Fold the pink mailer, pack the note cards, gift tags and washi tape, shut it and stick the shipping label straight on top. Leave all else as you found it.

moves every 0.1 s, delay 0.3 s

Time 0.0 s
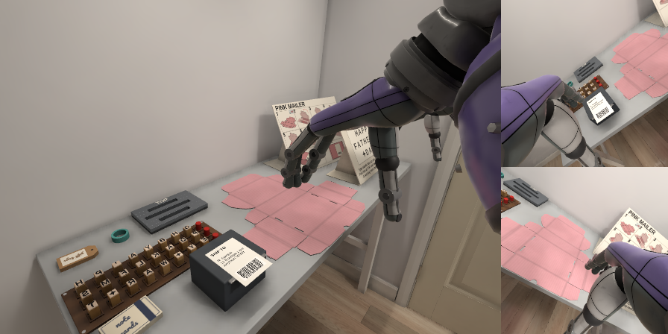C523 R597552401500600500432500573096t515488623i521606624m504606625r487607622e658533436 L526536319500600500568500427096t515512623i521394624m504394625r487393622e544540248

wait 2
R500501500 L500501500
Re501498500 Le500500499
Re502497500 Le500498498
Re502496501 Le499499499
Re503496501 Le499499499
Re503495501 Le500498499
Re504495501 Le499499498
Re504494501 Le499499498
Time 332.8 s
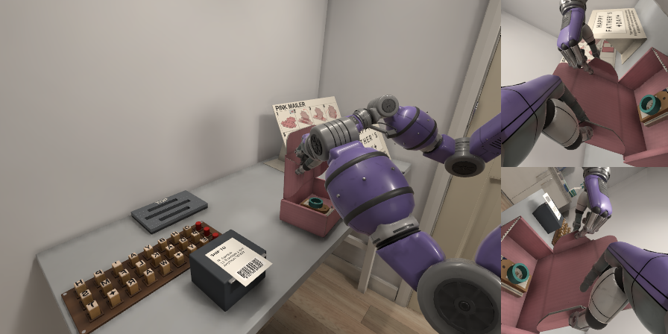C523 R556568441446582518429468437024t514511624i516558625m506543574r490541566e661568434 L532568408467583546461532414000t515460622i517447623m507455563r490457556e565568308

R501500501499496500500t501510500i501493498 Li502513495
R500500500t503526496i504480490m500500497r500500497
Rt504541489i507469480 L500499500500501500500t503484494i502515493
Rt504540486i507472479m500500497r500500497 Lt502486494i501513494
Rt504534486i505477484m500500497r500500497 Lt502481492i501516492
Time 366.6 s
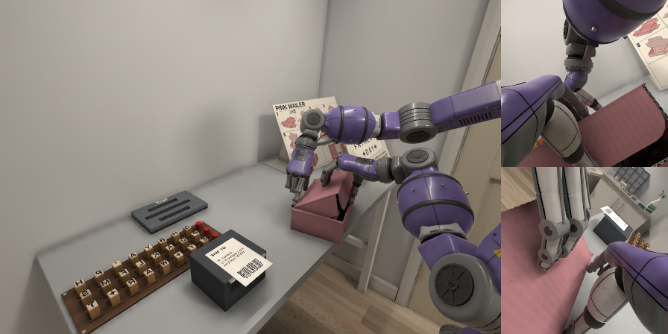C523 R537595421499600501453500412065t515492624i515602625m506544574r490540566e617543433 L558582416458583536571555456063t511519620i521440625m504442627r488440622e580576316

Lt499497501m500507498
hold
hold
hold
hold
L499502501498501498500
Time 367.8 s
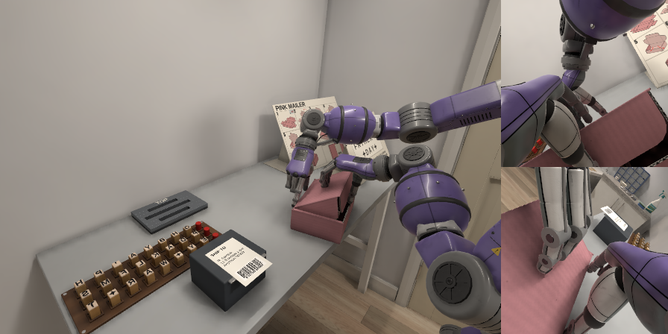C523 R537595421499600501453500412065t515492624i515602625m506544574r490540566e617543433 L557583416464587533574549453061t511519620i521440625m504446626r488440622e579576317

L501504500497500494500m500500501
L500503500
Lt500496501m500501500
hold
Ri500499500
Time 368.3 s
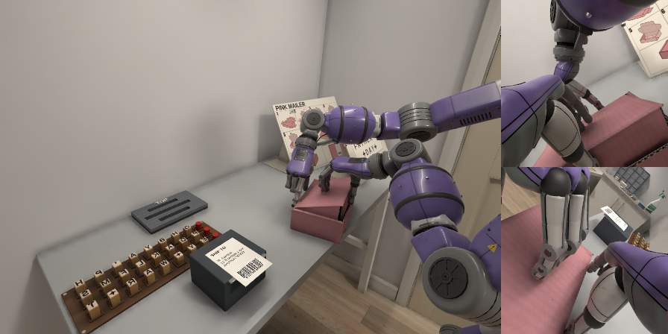C523 R537595421499600501453500412065t515492624i515602625m506544574r490540566e617543433 L558586416472592527578538450057t511515621i521440625m504446626r488440622e579576320

L499502501499500499500
L499503501498500495500
L499504500496500492500
hold
L500503500
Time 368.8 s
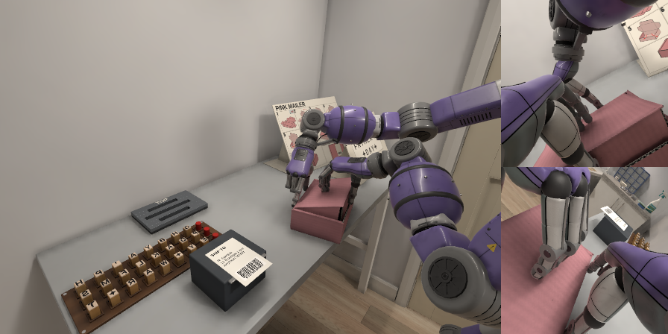C523 R537595421499600501453500412065t515492624i515601625m506544574r490540566e617543433 L558586416475593526579535450057t511515622i521440625m504446626r488440622e579575320

Ri501501500 L500500500500500500500
hold
hold
hold
hold
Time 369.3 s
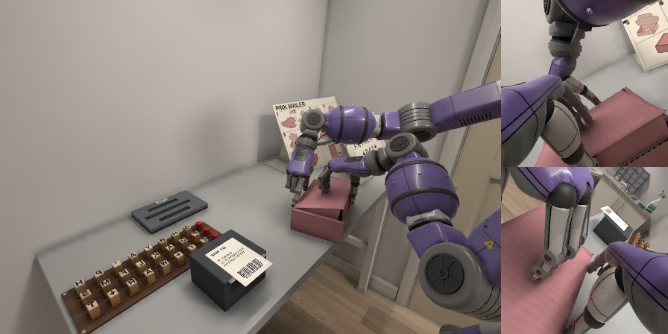C523 R537595421499600501453500412065t515492624i515602625m506544574r490540566e617543433 L558586416479595524580531449057t512514622i521440625m504445627r488440622e579575322

L501503499498499496500
L502507499496498492500
L503510499494499490500
L504510498494500489500
Ri499500500 L502510499494500489500
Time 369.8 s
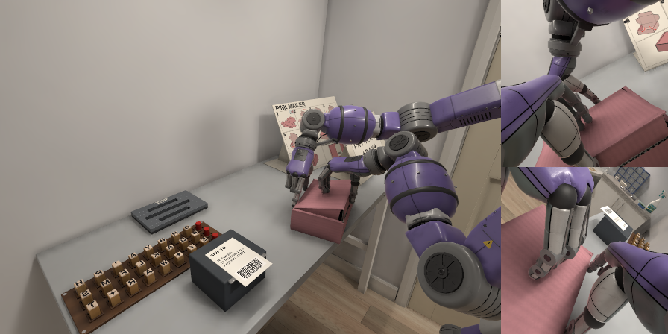C523 R537595421499600501453500412065t515492624i516602625m506544574r490540566e617543433 L559588416485597519583523449056t511513622i521440625m504444627r488440622e579575323

L501509500495500491500
L500506500497500494500
hold
hold
R498487502t500505501i500497501 L500485493500500500500t504491502i500490500m500488500r500491500
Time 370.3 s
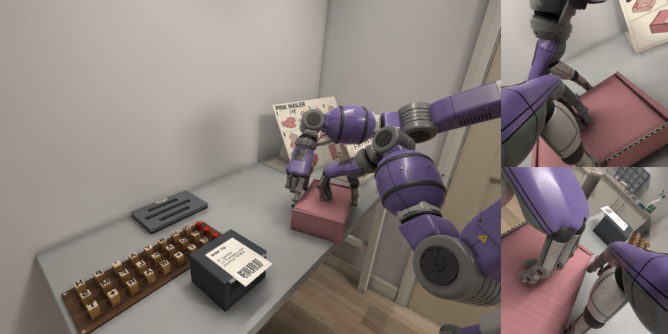C523 R537595421499600501453500412066t515492624i515602625m506544574r490540566e617543433 L560591415499599511585506448053t511512622i521440625m504447625r488440622e579575327

R496475504t500510500i500492500 L496469484500500501500t504485502m500484500e488495496
R499470506t500513500i500489500 L486469472501501503500t503483502
R504471507t500511500i500490500 L477479462502503504500t501486501
R511476510501503502500t500511500i500490500 L473485457502503505500t500487500
R518483511501505504500t500506500i500488500 L473486457502503505500t500487500
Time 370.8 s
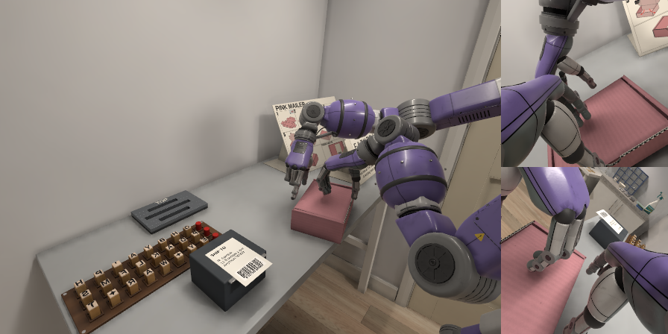C523 R536586423499600500453500412052t515502624i515593626m506544574r490540566e617539435 L557582408498599511585508447052t515499624i521431625m504433625r488431622e575573324

R524489513501506505500t500505500i500491500 L474486458501503505500t500487500
R526490513501507505500t500504500i500496500 L473486457501503505500t500494499i500503499m500501499e489484449
R527492513501508505500t500505500i500496500m500500499r500500499 L473490457502502505500t501483497i499510498m500505499e493480445
R527492514501508506500t501516498i502484498m500500497r500500498 L473492456502502505500t500495500i499500500m500499500
R527493514501508506500t500499500i500499500m500499500r500501500 L474495456502503505500t501489498i500503499m500502499
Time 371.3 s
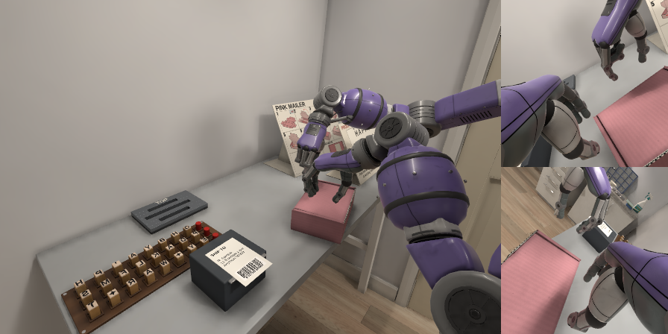C523 R546577429492600504445499416035t515512624i515580626m506544574r490540566e632544445 L541574385489598516580518443034t515480625i521431625m504431625r488431622e568568298

R526493516501508506500t500497500i500504500m500500501 L473498454502503505500t500503501i500494501m500497500
R525494516501507505500r500500501 L474499455502503505500t500503501
R526495517501507505500 L473499454502502505500i500496501m500498501
R526495517501508505500 L473499455501502505500
R523495515501507505500 L474499456501503505500
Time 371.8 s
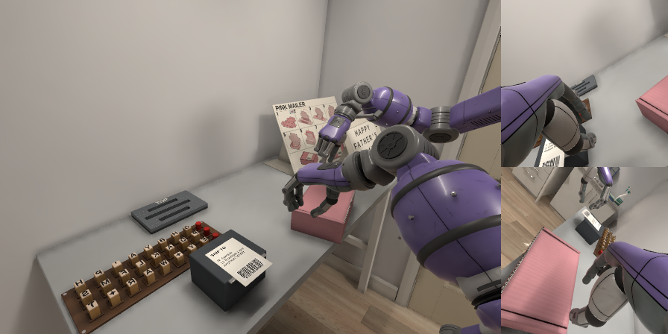C523 R561572437481598509434494426031t515515624i515578625m506543574r490541566e653548451 L525571361481596521574528439026t515473624i521432625m504431624r488431622e570551265

R514497510501504503500 L473500455502503505500
L475500457502502505500
L483499473
L494499491500500501500
hold
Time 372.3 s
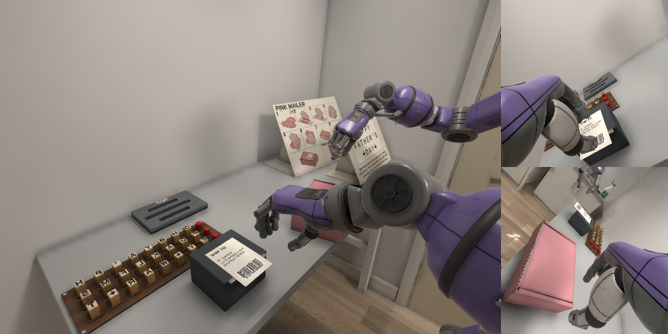C523 R570570443475596513427490432032t515514624i515579625m506544574r490540566e667549454 L510570338474593526568537437030t515475625i521431625m504431625r488431622e581535248

hold
hold
hold
hold
L501500501
hold
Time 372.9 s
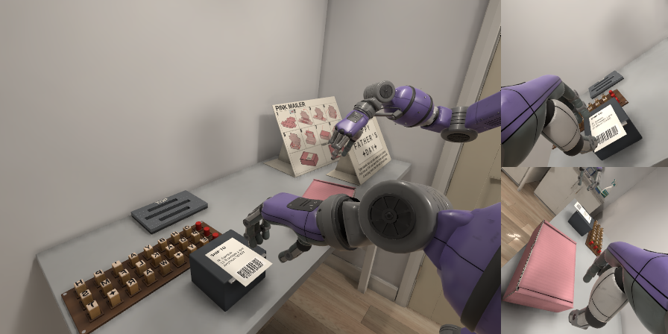C523 R570570443476596513427491432032t515514624i515579625m506544574r490540566e667549453 L508570335473593526568537437030t515475625i521431625m504431625r488431622e582534247

hold
hold
L503508497508500509500
L506516495515500518500
L508520494518500521500
L506520495518500521500
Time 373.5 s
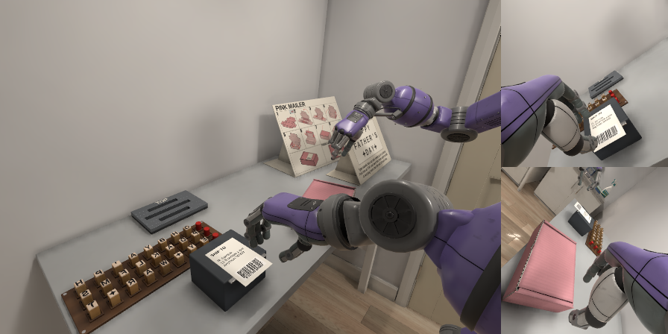C523 R570570443476596513427491432032t515514624i515579625m506544574r490540566e667549453 L509571336468590530566544438030t515475625i521431625m504431625r488431622e586538247

L503523497519500521500
L500525499518500521500
L498530502518500521500
L495529505517500519500
L492518508511501511500
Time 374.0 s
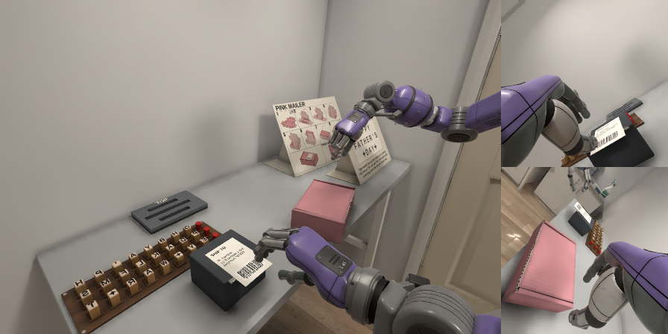C523 R570570443476596513427491432032t515514624i515579625m506544574r490540566e667549453 L510582334439556556541583461030t515475625i521431625m504431625r488431622e603554254

L490506510
L489501510500500500500
L489500510
L488500511
L489500509
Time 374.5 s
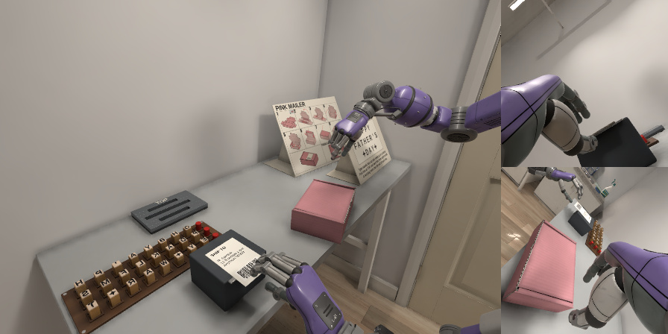C523 R570570443476596513427491432032t515514624i515579625m506544574r490540566e667549454 L505589339432534565525594477030t515475625i521431625m504431625r488431622e598564265

L493500506
L498500502
hold
hold
L500498500t500496500i500502500m500503500r500504500
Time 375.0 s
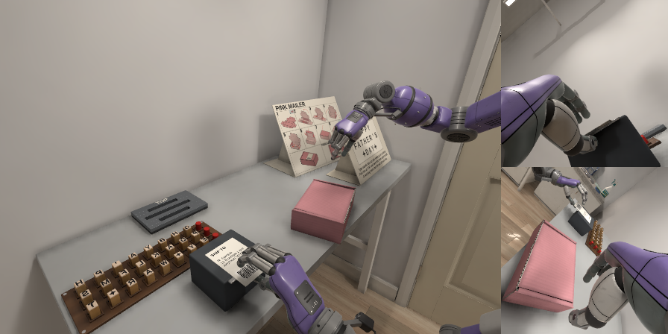C523 R570570443476596513427491432032t515514624i515579625m506544574r490540566e667549453 L501589343432534565525594476030t515475625i521431625m504431625r488431622e594566268

L500497499t500494500i500505500m500505500r500506500
L501496499t500494500m500505500
L501496500t500495500i500505500m500505500r500506500
L500496500t500495500i500505500m500505500r500506500
L500496499t500495500i500505500m500505500r500506500
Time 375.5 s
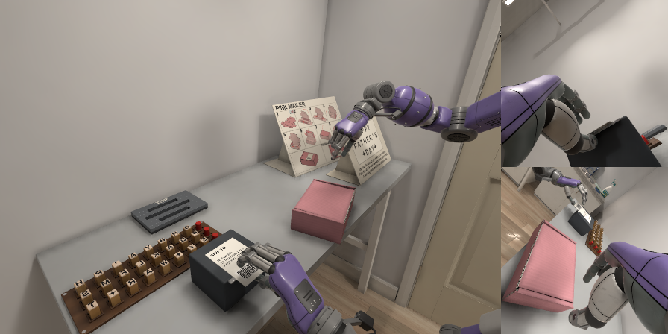C523 R570570443476596513427491432032t515514624i515579625m506544574r490540566e667549453 L501588343432535564525594476022t515471625i521434625m504434625r488435622e594566268

L500496499t500495500i500505500m500505500r500506500
L501496500t500495500i500505500m500505500r500506500
L501496500t500495500i500505500m500505500r500506500
L501497500t500495500i500505500m500505500
L500496499t499498500i500505500m500505500r500503499
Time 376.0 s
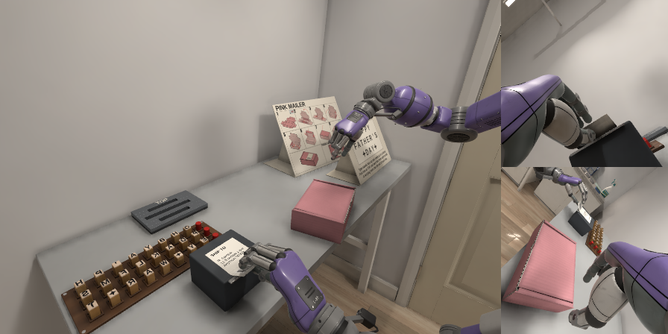C523 R570570443476596513427491432032t515514624i515579625m506544574r490540566e667549453 L502586343432534565525594476006t515463625i521442625m504442625r487444622e595565267

L500496499t500495498i500502499m500501499
L500498500t501487495i500505497m500502498r500502499
Lt502479491i499508495m500504497r500502499
L500500500t502479491i499511495m501506497
Lr501502499
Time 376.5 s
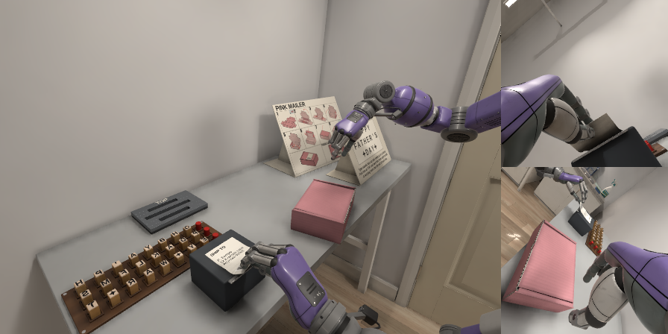C523 R570570443476596513427491432032t515514624i515579625m506544574r490540566e667549453 L502584342432535565525594476000t515460625i521447625m504447625r487449621e595565266

Lt502482492
Le493493494
Le486487489
Le484485488
Lt502483493e483485489
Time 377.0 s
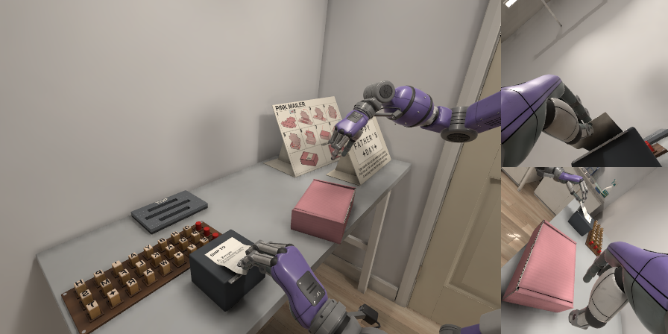C523 R570570443476596513427491432032t515514624i515579625m506544574r490540566e667549453 L502584342432534565525594476000t515457623i521447625m505446625r488452620e594563265

Le481484491
R500500500 Le480483492
Le479482493
Le478482495
Le478482497
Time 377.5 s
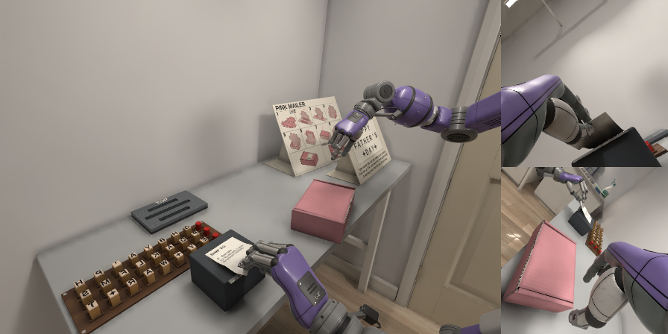C523 R570570443476596513427491432032t515514624i515579625m506544574r490540566e667548453 L502584342432534565525594477000t515457623i521447625m505446625r488452620e584555260

Le478483498
Le479484500
Le479484502
Le481485503
Rt500503500i500498500 L500500500e482486503
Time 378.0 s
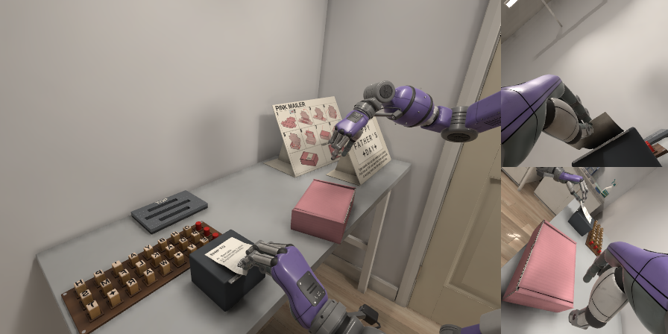C523 R570571443476596513427491432032t515514624i515579625m506544574r490540566e667549453 L502584342432534565525594477000t515457623i521447625m505446625r488452620e573545258

Rt500506500i500495500 L504491497e487482497
L508480493e493475490
Rt500505500i500495500 L511475491e495470488
Rt500501500i500498500 L511474491
Rt501513497i501486497m500500498r500500498 L510475491
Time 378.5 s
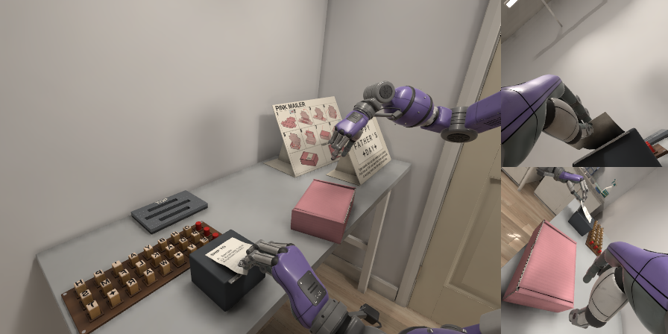C523 R570570443476596513427491432025t515519624i515575625m506544574r490540566e667549454 L504580341432535564525594476000t515457623i521447625m505446625r488452620e565535257

Rt500502500i500498500m500499500r500501500 L511474492
Rt500512498i501487498m500500499r500500499 L516482508501499500500
Rt499495501i499505501m500500501r500500501 L522493528502497500500
R490503498501494499500 L525498539502495499500
R478506496502487497500 L526499541502495499500
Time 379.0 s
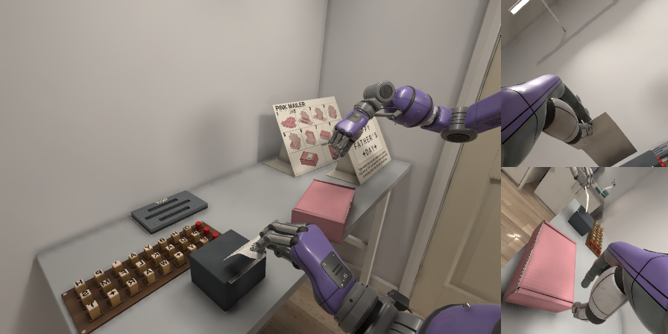C523 R570570443476596513427491432014t516526623i516567625m506543574r490540565e667549454 L509568337432535564525594476000t515457623i521446625m505446625r488452620e562519254

R472507494503483496500t500497501 L525499539502496499500
R473506494504483496500 L525500539502497499500m500507497
R482504495503488497500 L527499541502497499500e514545522
R493501498501496499500 L527499541502496498500e514545527
R499500500 L527499541502496498500e517545532
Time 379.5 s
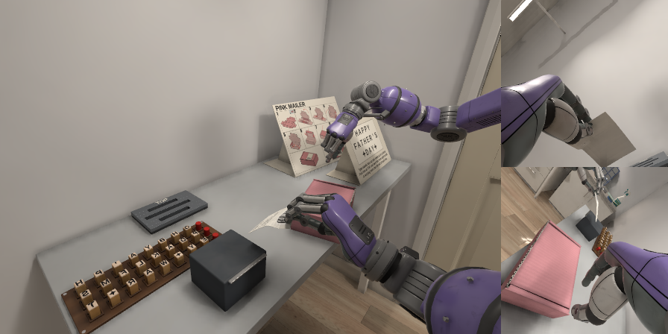C523 R559573441478597511444497417020t515522624i515571625m506543574r490540566e650547452 L525566359427534559529594483000t515457623i521446625m505446625r488452620e569542258

L527499541502496499500e519543536
L526500540502496499500
L525503540502496499500
L525504539502497499500
L526506540502497498500
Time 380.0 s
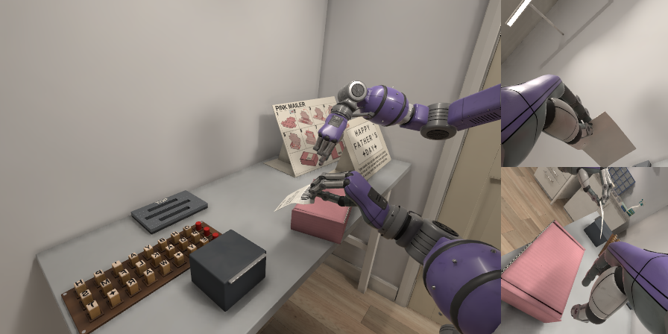C523 R557573441479597511447498415020t515522625i515571625m506543574r490540566e648546452 L540566381423534553533594489000t515457623i521447625m504447625r488452620e580566277

L526506539502496498500e521520546
L526506540502496498500e521517548
L525506540502496499500e521512547
L525506538502496499500e516507546
L517503525e508502530
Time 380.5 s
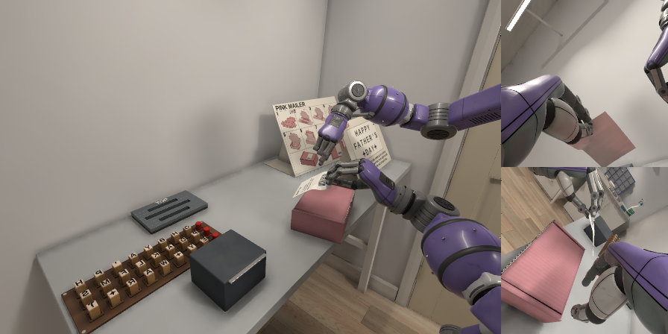C523 R557574441479597511447498415020t515522625i515571625m506543574r490540566e648546452 L553569400420534549536593495000t515457623i521447625m504447625r488452620e593580302

L506501509e502500511
hold
hold
L500501500496501501500
L501502501493501503500
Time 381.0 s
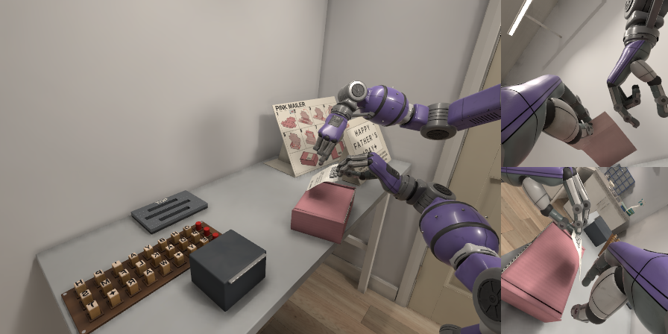C523 R557574441479597511447498415020t515522625i515571625m506543574r490540566e648546452 L562570413418534546537593498000t515457623i521447625m504447625r488452620e598581315

L501503501492501504500
L501504501491502505500
L501508501491502505500
L501510501492502504500
L500507501495501502500
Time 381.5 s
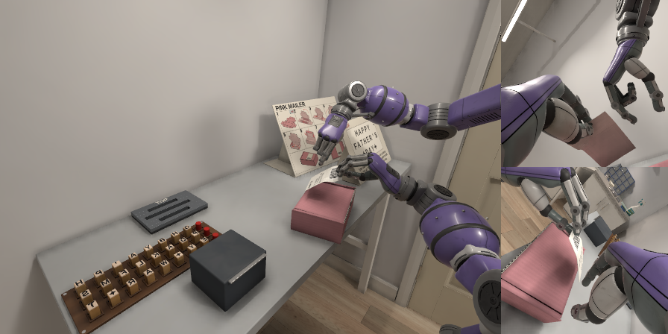C523 R557574441479597511447498415020t515522625i515571625m506543574r490540566e648546452 L562572413417534544531594486000t515457623i521447625m504447625r488452620e597581314

hold
hold
hold
L500505500
R499501498 L501511500
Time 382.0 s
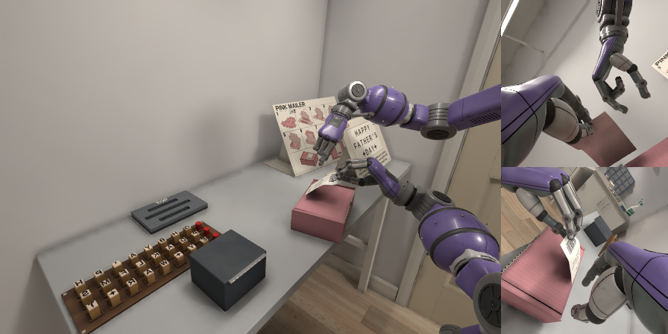C523 R557574441479597511447498415020t515522625i515571625m506543574r490540566e648546452 L563575413416534542527594479000t515457623i521447625m504447625r488452620e596581313

R494506489 L502513499499500499500
R489511478 L503511498498500498500
R487513473 L503511498498500497500
R486513472 L504511498499500496500t502484494m500507496
R487513472 L504511498499500496500e501500499
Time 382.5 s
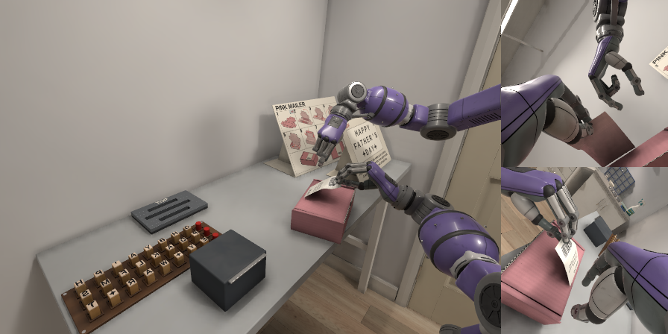C523 R555575437479597511447498415020t515522625i515571625m506543574r490540566e645547450 L563579413416535542528593478000t515457623i521447625m504447625r488452620e597581312

R487514473 L504510498498500496500
R491519481 L502506499
R494523489
R498520495
R500513499
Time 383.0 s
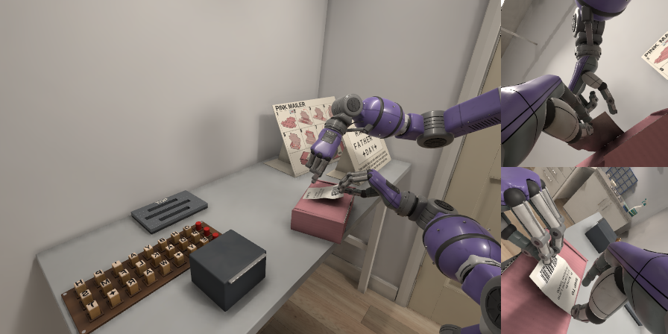C523 R547584422479597511447498415020t515522625i515571625m506543574r490540566e639552443 L565585412419542541534590475000t515457624i521446625m504447624r488452620e599581311

R500511500
R500510500
hold
hold
R500509501t501501500
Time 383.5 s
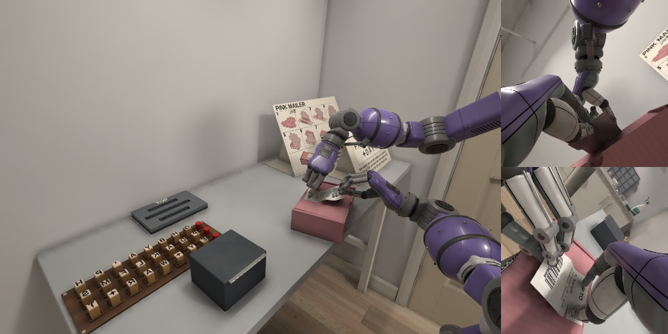C523 R547591421478597512447498415020t515522624i515571625m506543574r490540566e639554441 L565585412419542541534590475000t516457624i521446625m504448624r488452620e599581311

hold
Ri500501500 Lt501487495i500509497m501504498
Rt502501500 Lt500496498i500503499m500501499
Ri500501501 Lt500501500i500499500m500499500r500499500
Rt501505500i500497500 Lt500501500r500498500
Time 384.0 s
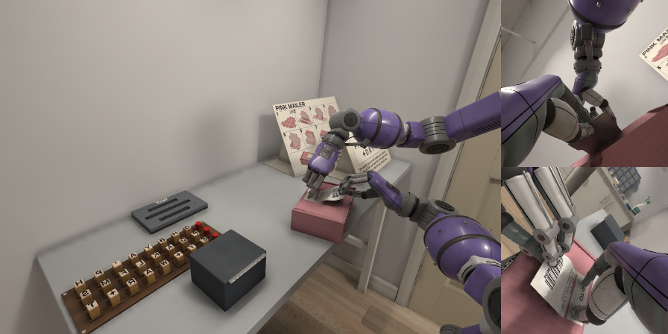C523 R547591421478597512447499415021t514521624i515571625m506543574r490540566e639554441 L565585412419542541534590475000t516457624i521446625m504447624r488452620e599581311

Rt501511498i501491498m500500497r500500498 Lt500502500i500498500m500498500r500497500
Rt502518496i502485496r500500497 Lt500502500i500497500m500497500r500497500
Rt502514498i502489498m500500497 Lt500507500i500494500m500494500r500492501
Rt502498501i499509502m500500502r500500502 Lt499511500i500492501m500492501r500490501
R500507499t502491503 Lt499511500i500495501r499490501
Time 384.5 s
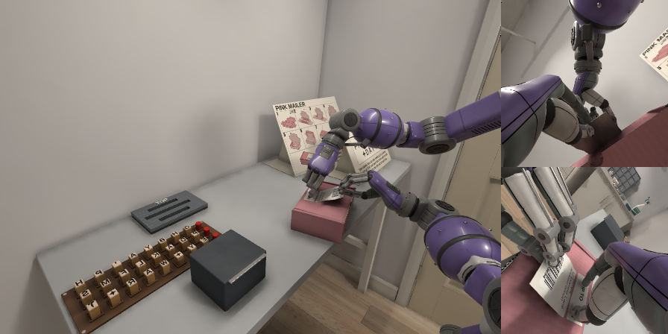C523 R547591421479597512447499415014t514524623i516563623m506543572r490540564e640554441 L566585412419542541534590475001t516461624i521444625m504445624r488449620e599581311

Rt503488503i498515503 Lt499509499i500497500r499493501
Rt503488502i498513502m500500501
Rt503488502i498511502 Lm500499500
Rt504487502i499510501 Lt498501500
Rt504487502 Lt498499500
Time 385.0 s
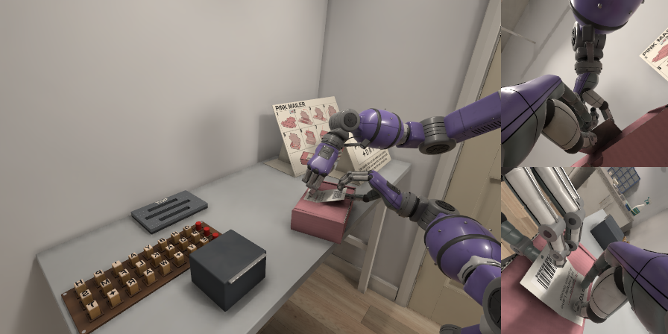C523 R546591420478597512447498415012t513528623i515568625m506543574r490540566e639554441 L565585412419542541534590475021t516474624i521437625m504437625r487437622e599581311

Rt504487502 Lt498498500
Rt505486502 Lt498497500
Rt505486502i500501501
Rt506486502i500499501 Lt498497501
Rt506485502i500497500 L500501500
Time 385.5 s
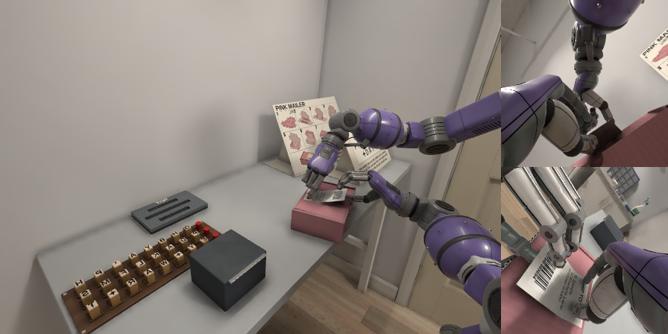C523 R546591420478597512447498415020t513525624i514577626m507543574r490540566e639554441 L565585412419542541534591475021t515473624i521437625m504437625r487436622e599581311

Ri500496499 L503503499t498498501
Rt506486501i500496499 L507505497
Ri500497499 L509504496t499499500
Rt506486501i500498500 L510503496t501500499
L510501496
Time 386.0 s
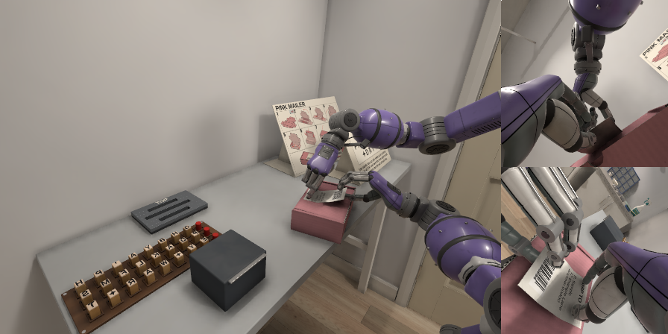C523 R546591420478597512447498415020t514523624i515574626m507543574r490540566e639554441 L567586411419542541534590475018t514469625i521437625m504437625r487436622e600581311

L511500495
Rt507486501 L511500495t501501500
Ri500499500 L510500496
L506500498
hold
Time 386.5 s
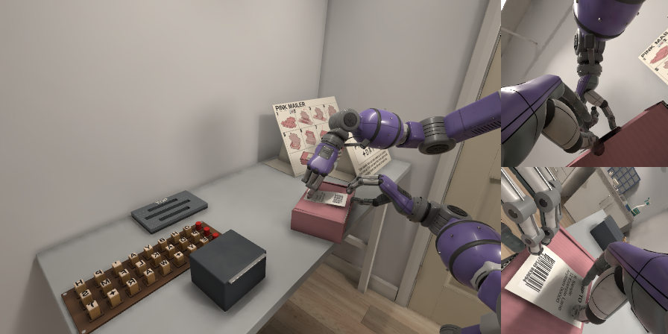C523 R546591420478597512447498415020t514522624i515572626m507543574r490540566e639554441 L572587408419542541534590475018t514469624i521437625m504437625r487436622e603582308

hold
Rt507488502
hold
Rt507489502
hold
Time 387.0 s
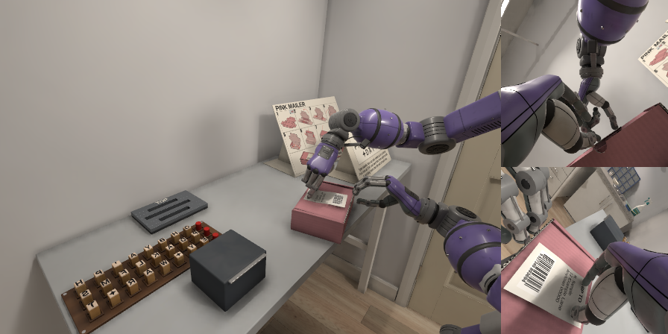C523 R546591420478597512447498415022t515521624i515572626m507543574r490540566e639554441 L575586407419542541534590475018t515470624i521437625m504437625r487436622e604582307

L499501502
hold
Rt506489501
Rt506490500
hold
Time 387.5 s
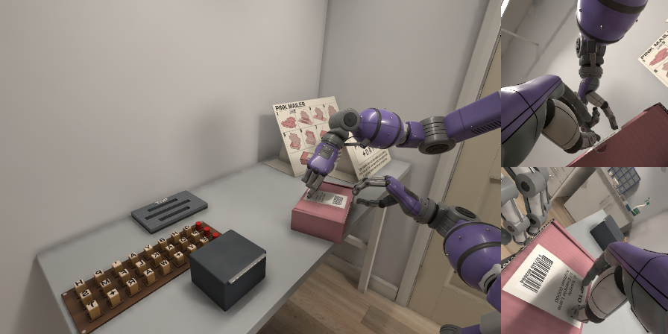C523 R546590420478597512447499415021t515521625i515572626m507543574r490540566e639554441 L574587407419542541534590475018t515470624i521437625m504437625r487436622e604582308

R503505503t506487500i500502500 L499495493
R503495503t506486500 L498486478e494497477
R506489500i500502500 L494481467e489494467
R513490494t499501500 L488483464e487491464
R519497491t495509500 L483485463e486489463
R520504490t495510500 L482486464e485486464
R515507493 L483486465e484484466
